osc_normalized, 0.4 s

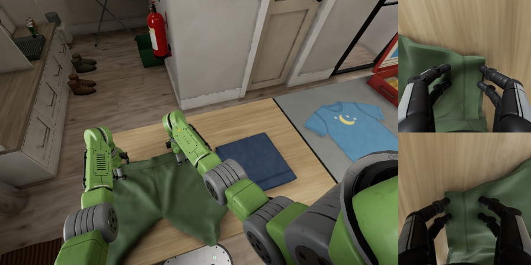R 563 -41 846, 0 0 -100, -99 -16 0, 52, tips 18 -34 146, 18 34 147, -18 34 146, -18 -34 146. L 555 232 845, -1 0 -100, 99 -16 -1, 52, tips 19 34 146, 18 -34 146, -18 -34 146, -18 34 146. Base. Camera 107 -17 1647, 57 -15 -81, -25 -97 0

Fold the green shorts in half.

[-0.005, -0.003, 0.000, -0.002, 0.007, 0.001, 0.18, 0.000, 0.000, 0.000, 0.000, 0.000, 0.000, 0.000, 0.000, 0.000, 0.000, 0.000, 0.000, 0.001, -0.004, 0.004, -0.005, -0.005, -0.002, 0.18, 0.000, 0.000, 0.000, 0.000, 0.000, 0.000, 0.000, 0.000, 0.000, 0.000, 0.000, 0.000, 0.000, 0.000, 0.000]
